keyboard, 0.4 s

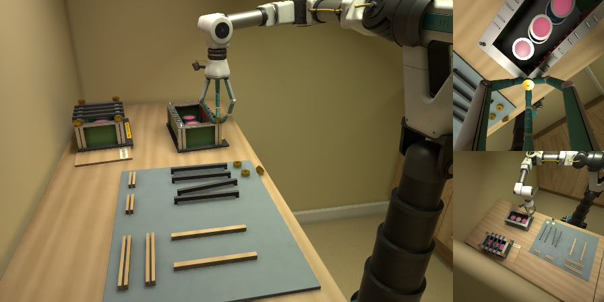R -27 417 1091, 0 100 0, 86 0 51, 21, tips 0 -17 200, 14 9 200, -15 9 199. Base. Camera 521, 0 44 90, 100 -1 0

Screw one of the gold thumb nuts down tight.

> f1 e8 x15 thumb 0 4 -2 index -5 -2 -2 middle 5 -4 -2
